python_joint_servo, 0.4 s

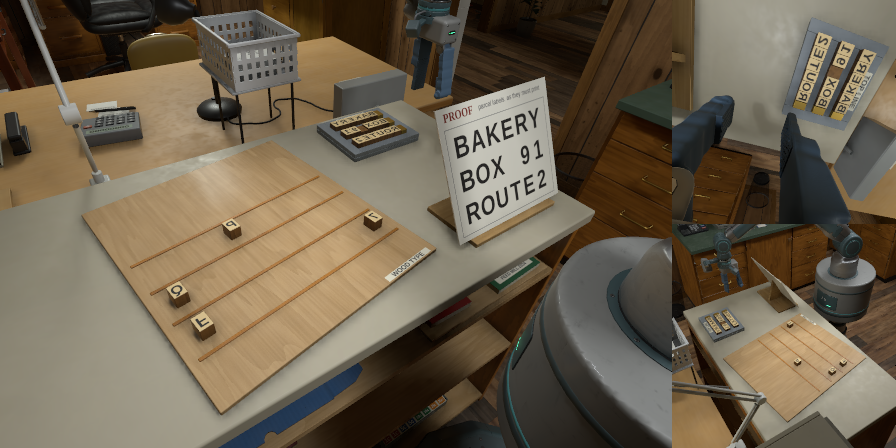R joints 26 44 77 0 58 75, 621 -291 157, 1 0 -100, 98 -21 1, 60. Torso joints 222. Base. Camera 140 489 514, 51 -55 -66, -72 -70 3
arm.servo_j([0.460, 0.775, 1.347, 0.006, 1.004, 1.317])
arm.gripper.move(0.060)
torso.move(0.222)
base.move(0.000, 0.000, 0.000)

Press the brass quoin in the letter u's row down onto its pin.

arm.servo_j([0.460, 0.733, 1.409, 0.006, 0.993, 1.317])
